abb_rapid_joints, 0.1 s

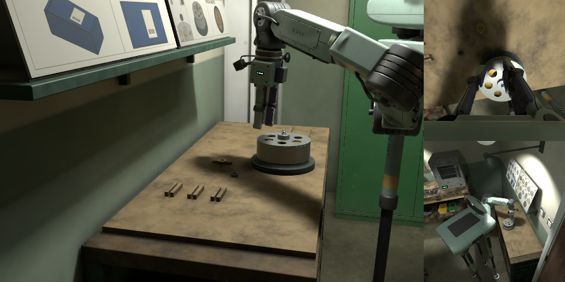R joints -56 108 58 125 59 99 -33, 551 -89 990, 6 -6 -100, -71 -71 0, 34. Torso joints 583. Camera 997 931 1244, -29 -92 -27, -95 30 -1
MoveAbsJ [-55.7,108.5,58.1,125.1,58.6,98.8,-33.3], vmax, fine, tool0;
g_MoveTo 34.1;
Set_torso [582.8];

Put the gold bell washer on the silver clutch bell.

MoveAbsJ [-52.6,106.4,63.2,121.7,66.3,94.1,-30.7], vmax, fine, tool0;
